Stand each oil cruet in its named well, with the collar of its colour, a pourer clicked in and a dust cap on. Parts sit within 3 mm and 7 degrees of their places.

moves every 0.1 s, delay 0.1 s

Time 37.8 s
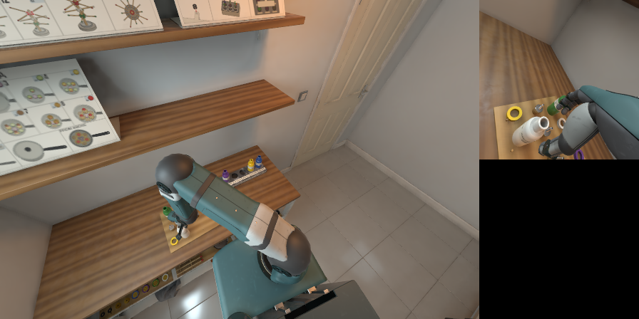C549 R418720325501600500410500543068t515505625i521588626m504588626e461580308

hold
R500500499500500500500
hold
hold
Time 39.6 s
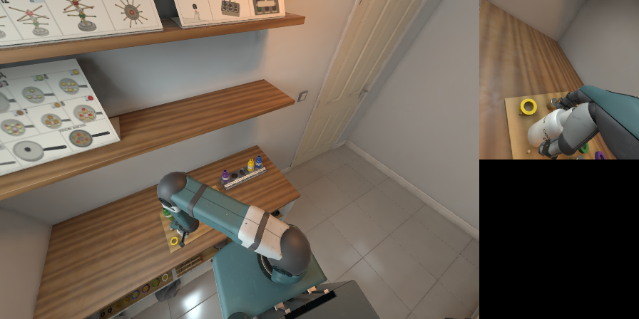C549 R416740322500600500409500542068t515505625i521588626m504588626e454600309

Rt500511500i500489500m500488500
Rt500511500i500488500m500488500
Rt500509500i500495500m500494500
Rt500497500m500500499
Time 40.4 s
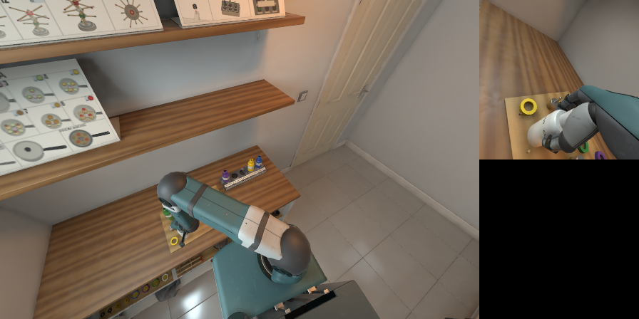C549 R416740322500600500409500542044t515516625i521574625m504575625e454600309

Rt501516497i500490498m500493498
Rm501492498
hold
R500498500
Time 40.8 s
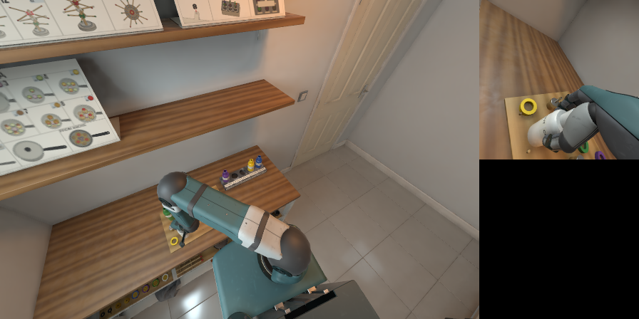C549 R416740322500600500409500542043t515517624i521574625m504575625e454600309

R500492500
R502484502
R512478509500503501500
R524476517500506501500
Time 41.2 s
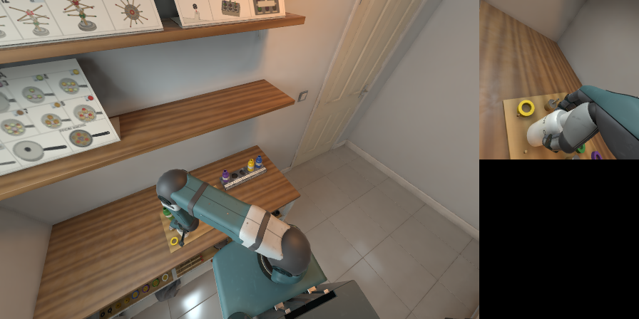C549 R417735323500600500409500542043t516517624i521573625m504575625e455597309

R534481525500509500500
R541489530500511500500
R545495533500512500500
R546498533500513499500
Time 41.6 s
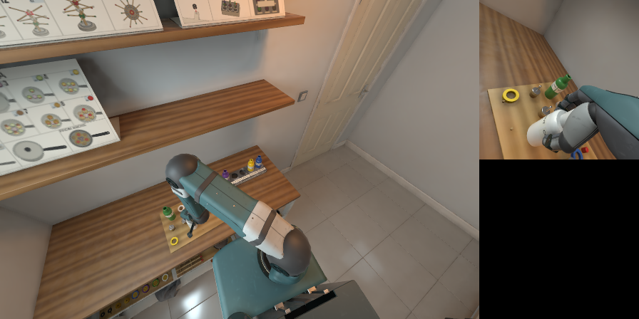C549 R432729333499600500416499555043t516517624i521573625m504575625e462589317

R546498534500513499500
R546498534500514500500
R546498534500514500500
R546499534500514500500
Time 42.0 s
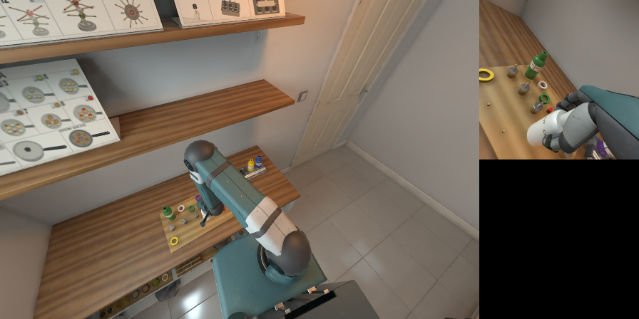C549 R451728347499600500429500571043t516517624i521573625m504575625e472588329

R546499535500515500500
R546498535500515500500
R545498537500514499500
R543498539500514499500
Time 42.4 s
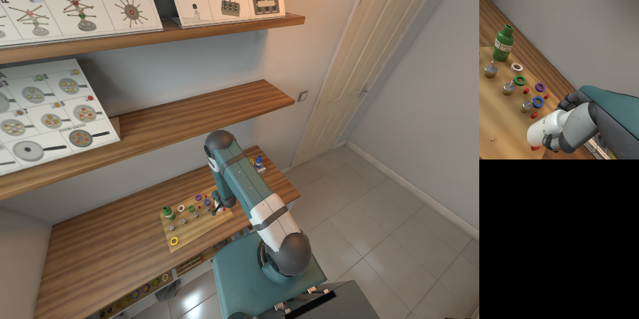C549 R469728361499600500446500584043t516517624i521573625m504575625e485587340

R539498543501513500500
R535499545501512500500
R530499549500511500500
R526498551500510500500
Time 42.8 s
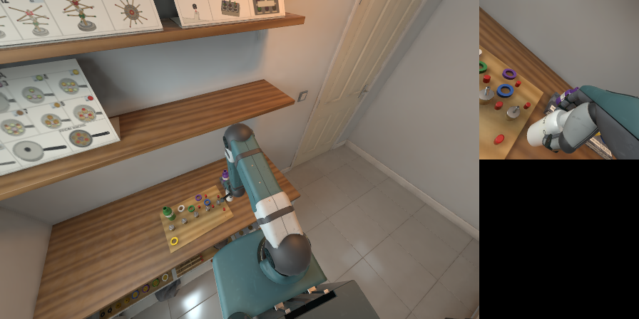C549 R484727379499600500463500593043t516517624i521573625m504575625e499587348

R523497552500508500500
R521497552501507499500
R520497552501507500500
R520498552501507500500
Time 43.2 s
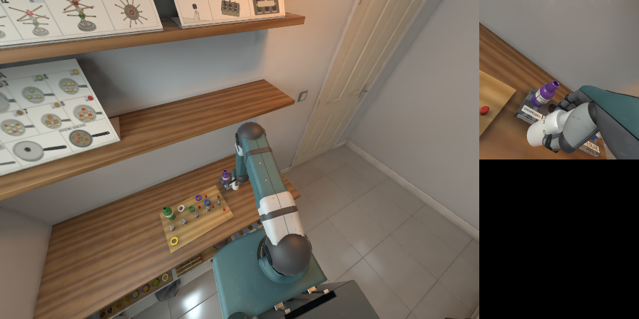C549 R493727401500600500475500597043t516517624i521573625m504575625e509589352

R520498552500506500500
R520498552500505500500
R519500550501505500500
R517502545501504500500
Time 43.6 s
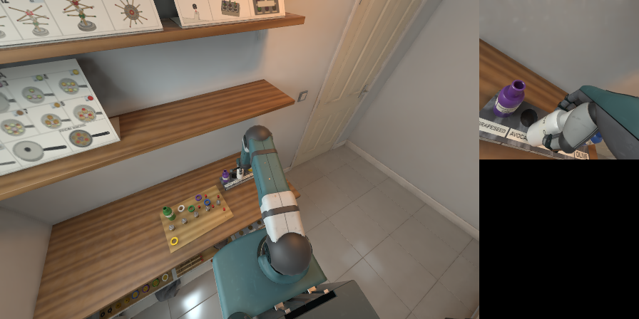C549 R501727423500600499484500599043t516517624i521573625m504575625e516594355

R512505531
R507506517501501500500
R503505507
R502502503
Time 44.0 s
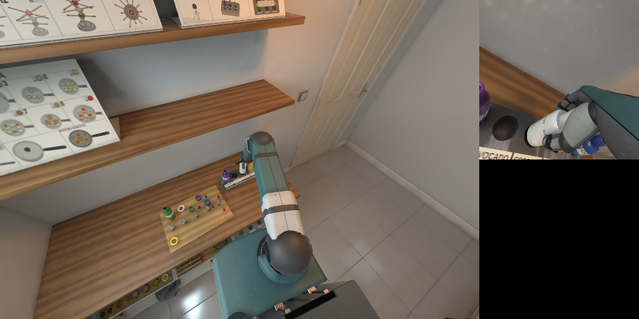C549 R505729435500600500487500599043t516517624i521573625m504575625e519603358

R501500501
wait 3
R500499500500500500500
hold
hold
R500503500
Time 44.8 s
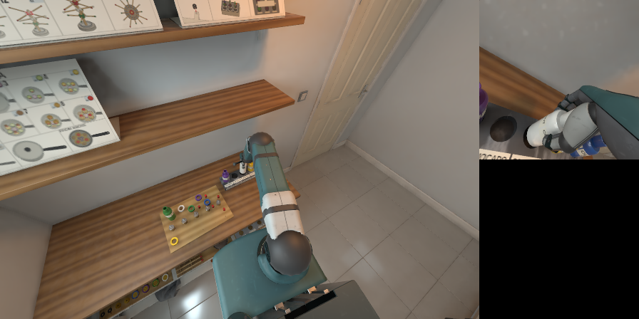C549 R505729436500600500487500599043t516517624i521573625m504575625e519604358

R500507499
R500511499
R500512500
R500512500
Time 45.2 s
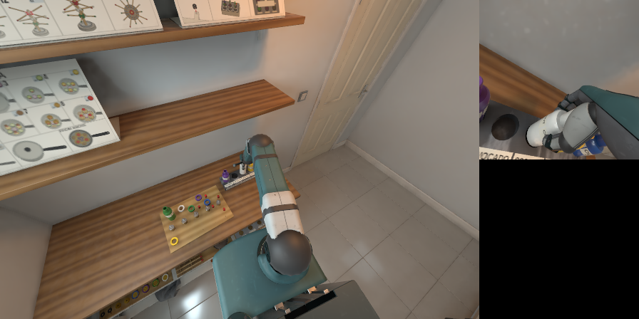C549 R505733435500600500487500599043t516517624i521573625m504575625e519607358

R500512499
R500511500i499490499m500493499
R500511500
R500507500
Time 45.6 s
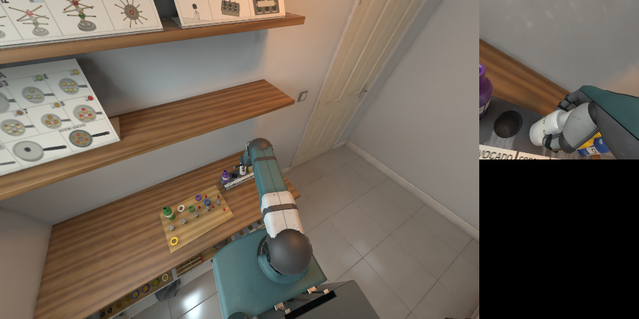C549 R505738435500600500487500599043t516517624i521573625m504575626e519612359

R501504499
R501501500
hold
R500501500
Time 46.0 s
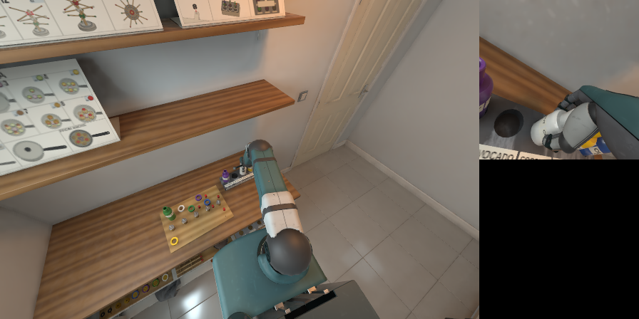C549 R505740436500600500487500599043t516517624i521573626m504575626e519614359

hold
Rt501512499i500493499m500495499
Rt500504500i500497500m500498500
R501500500t500499500i500501500m500501500
Rt500497500i500503500m500503500
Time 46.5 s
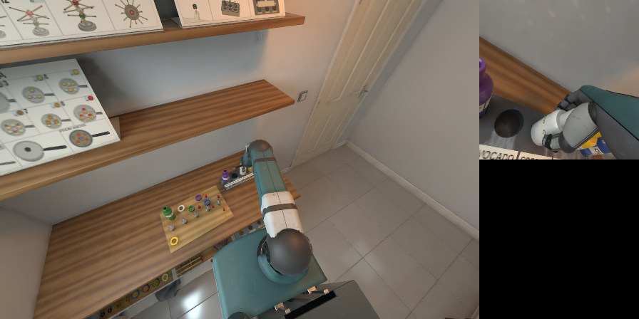C549 R505740436500600500487500599044t516516625i521574626m504575626e519614359

Rt500495500i500505500m500505500
R500500500t499493500i500509500m500508500
Rt499497500m500505500
Ri500503499m500503499
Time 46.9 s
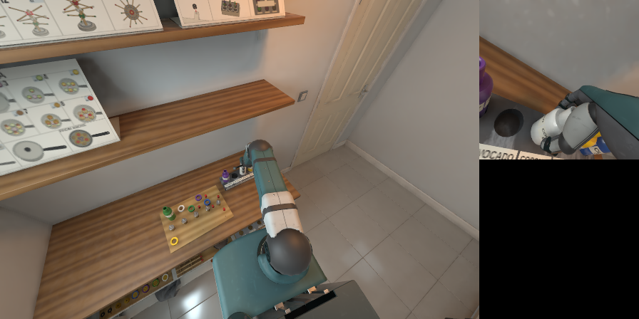C549 R506740435500600500487500599057t515510625i521581626m504582626e519614359

Rt500502500
R500495500t500495500i500505500m500506500
R500488500t500495500
R500476500m500504500
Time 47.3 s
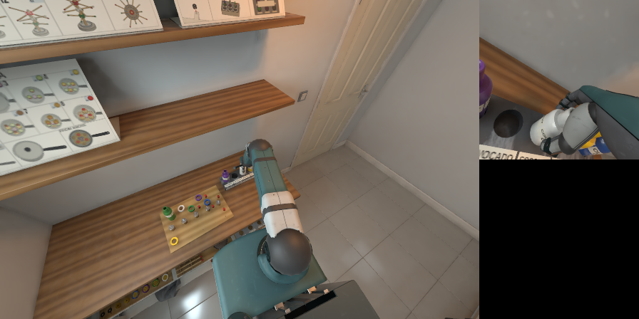C549 R505738436500600501487499599063t515508625i521586625m504586626e519613359

R500462500
R496457496499499500500
R489462491499498500500
R478473484499496500500
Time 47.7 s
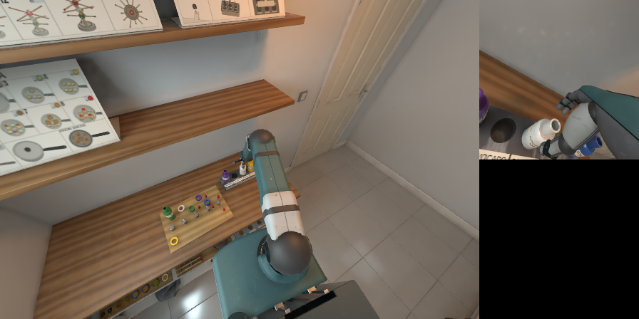C549 R504723434500600500486500599068t515506625i521588626m504588625e519600357

R466484476500493500500
R458492469500491500500
R455497467499491500500
R454499468499491500500
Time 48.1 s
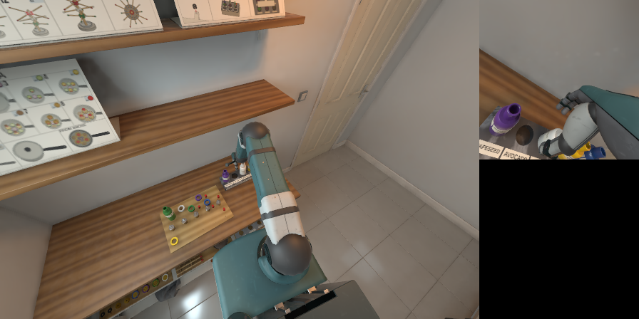C549 R490717424500600501476499597068t515506625i521588626m504588625e513589353

R455500468500490500500
R455501467500490500500
R454501466499490500500
R454500467499490500500
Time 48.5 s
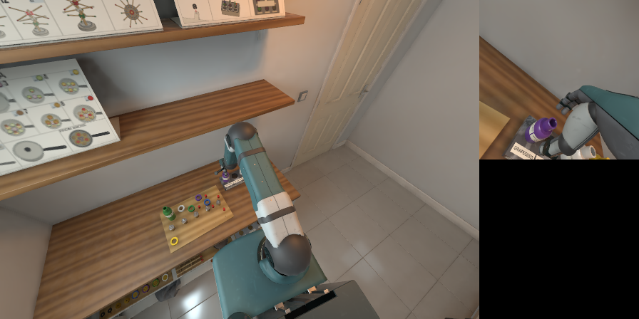C549 R471717410500600500462500592068t515506625i521588626m504588625e502586349

R454500467500490500500
R454501467500490500500
R454500467500489500500
R454500466500489500500
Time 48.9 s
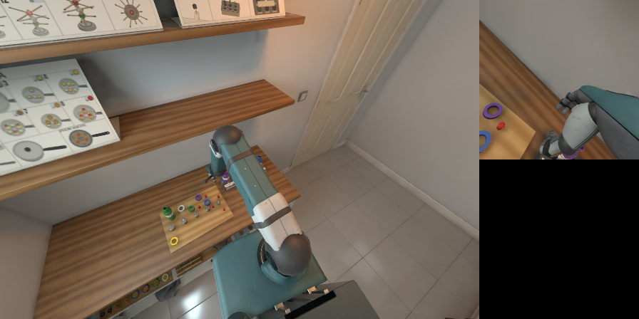C549 R452717396500600500448500585068t515506625i521588626m504588625e491584343

R454501466500490500500
R455501466499490500500
R454500466500489500500
R454500466500489501500
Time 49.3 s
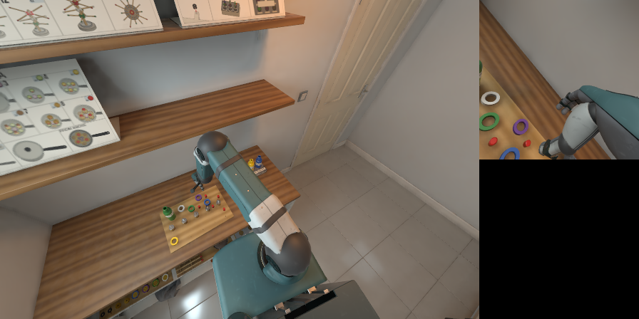C549 R434717383501600500435501576068t515506625i521588626m504588625e480585336

R455500467500490501500
R455500467500490500500
R455500466500490500500
R455501465500490500500
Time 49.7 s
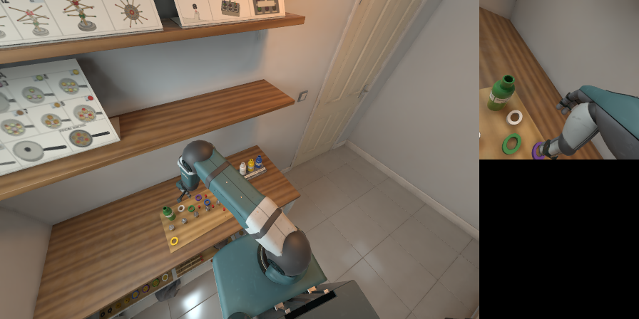C549 R415717369500600500424500565068t515506625i521588626m504588625e471586328

R455501466500490500500
R456501467500491501500
R458503469500492501500
R467507475500494500500
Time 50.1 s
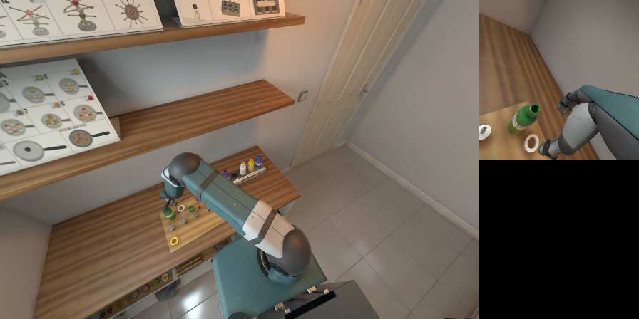C549 R396718355500600500416500554068t515506625i521588626m504588625e463590319

R480510484500496500500
R491509492
hold
hold
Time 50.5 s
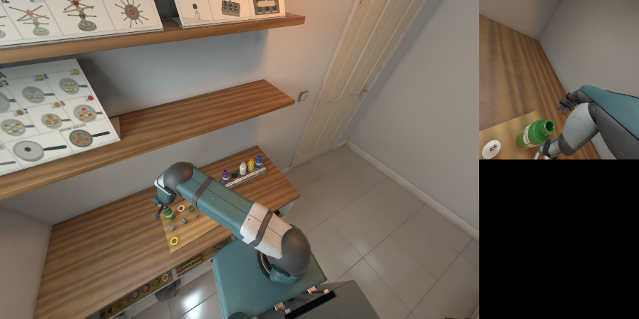C549 R389722350500600500413500549068t515506625i521588626m504588625e458595315

hold
hold
R500500500500500500500
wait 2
R500505500
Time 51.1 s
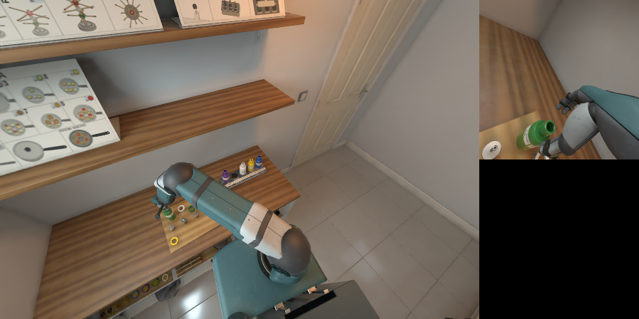C549 R388722349500600500413500549068t515506625i521588626m504588625e458596315

R500513500
R500523500
R501531500
R501532500
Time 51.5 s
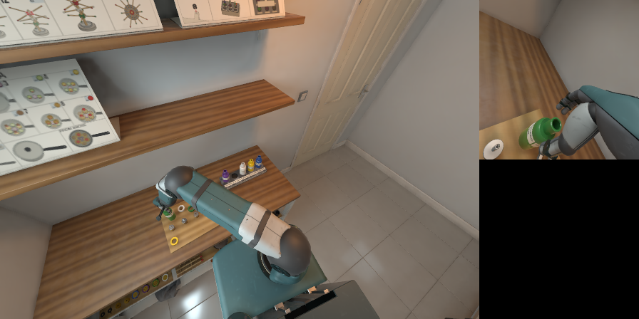C549 R388729349500600500413500549068t515506625i521588626m504588625e457600315

R500527500
R500519500
R500512500
hold
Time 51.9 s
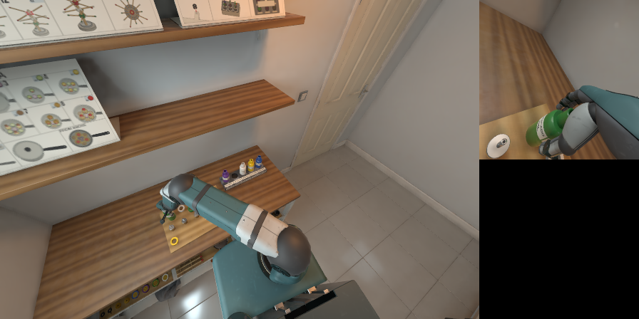C549 R388739349500600500413500549068t515506625i521588626m504588625e456611316

R501501500
hold
hold
Rt500506500i500495500m500494500
Rt500512500i500489500m500488500
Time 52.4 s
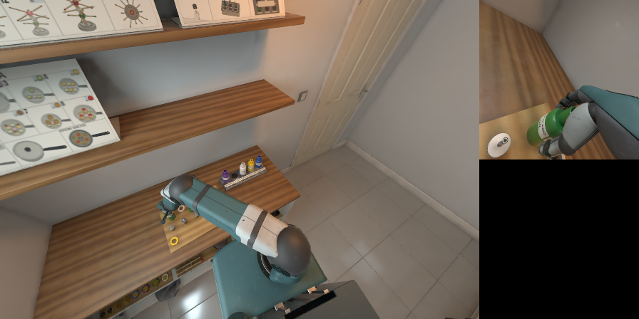C549 R388740349500600500413500549068t515506625i521588626m504588625e456612316

Rt500512500i500489500m500488500
Rt500511500i500488500m500488500
Rt500504500i500495500m500495500
Rt500500499i500498499m500499499
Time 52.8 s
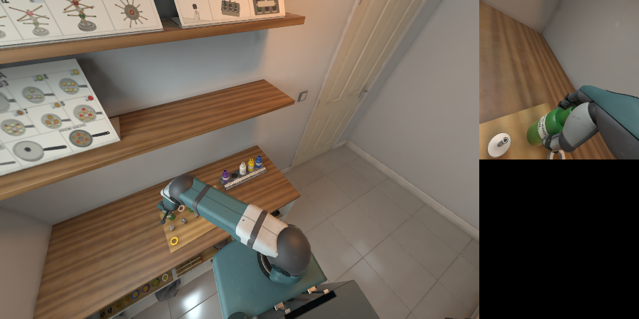C549 R388740349500600500413500549046t515516625i521577626m504576626e456612316

Rt500507499i499496499m500498499
Rt501514498i499492499m500496499
Rt501516498i499491499m500495499
Rt501517497i500489498m501493498
Ri500488498
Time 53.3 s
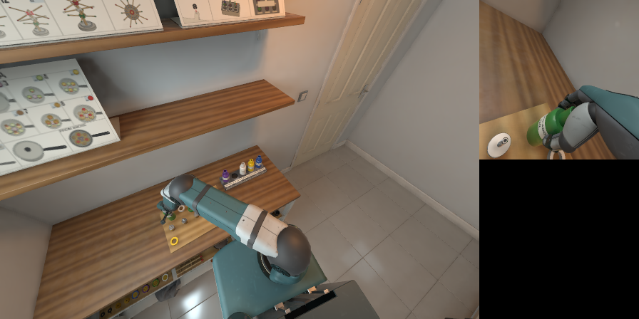C549 R388740349500600500413500549044t515517624i521576626m504575625e456612316

hold
hold
R500492500
R501482501
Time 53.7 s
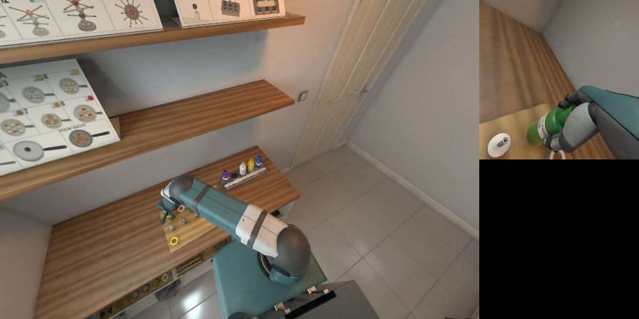C549 R388740349500600500413500549043t515517624i522575626m504575625e456612316

R507469506500501500500
R516462511500503500500
R526463520500505500500
R534470527500507500500
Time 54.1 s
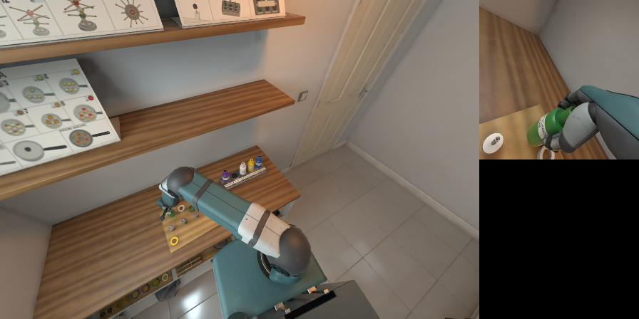C549 R392729352500600500414500551043t515517624i522575626m504575625e458601317

R539478531500509500500
R542483532500509500500
R543486533500510499500
R543487533500510499500
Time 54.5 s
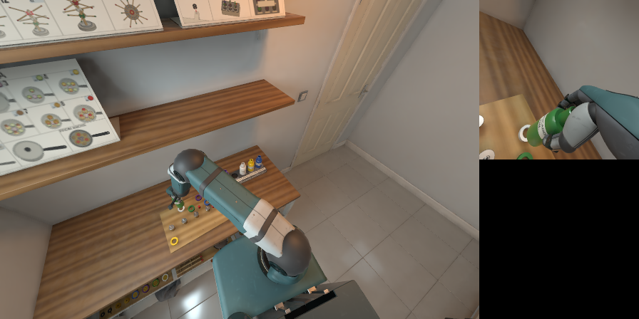C549 R407719364499600501421499561043t515517624i522575626m504575625e466589323

R543487534500510500500
R543487534500510500500
R543487534500510499500
R544487534500510499500
